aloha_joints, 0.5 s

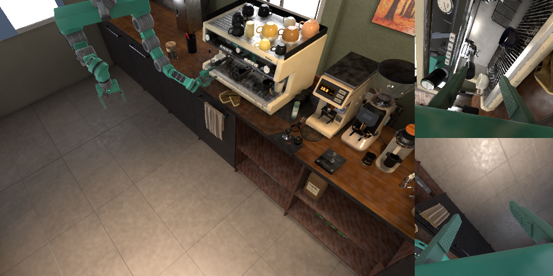R joints -10 68 37 8 119 149 129, 648 -121 367, 0 0 -100, 0 -100 0, 104. L joints 18 15 13 68 54 119 -36, 403 617 173, -41 91 -10, 20 -2 -98, 67. Torso joints 483. Base. Camera 1918 0 1360, -61 20 -77, 39 92 -7
[0.312, 0.258, 0.219, 1.192, 0.948, 2.086, -0.624, 0.64, -0.175, 1.186, 0.639, 0.146, 2.081, 2.596, 2.256, 1.00, 0.483, 0.000, 0.000, 0.000]

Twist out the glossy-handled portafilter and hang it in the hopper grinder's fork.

[0.321, 0.229, 0.239, 1.203, 0.864, 2.057, -0.793, 0.64, -0.176, 1.186, 0.640, 0.147, 2.081, 2.596, 2.256, 1.00, 0.483, 0.000, 0.000, 0.000]
